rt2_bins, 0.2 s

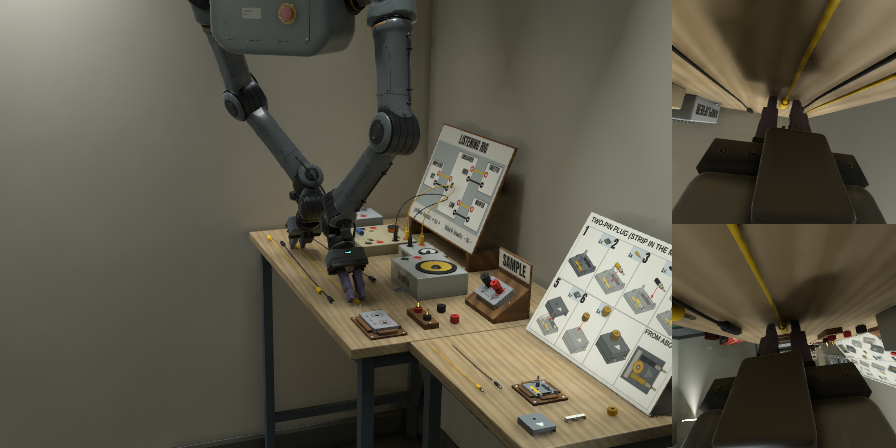R -40 -209 838, -49 -52 -71, 73 -68 0, 20. L 278 133 838, 48 52 -71, -73 68 0, 20. Base. Camera -1812 -1038 1580, 86 43 -27, 45 -89 0

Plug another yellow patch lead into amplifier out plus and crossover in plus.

0 128 128 128 129 127 128 254 128 128 128 128 128 128 254 128 128 128
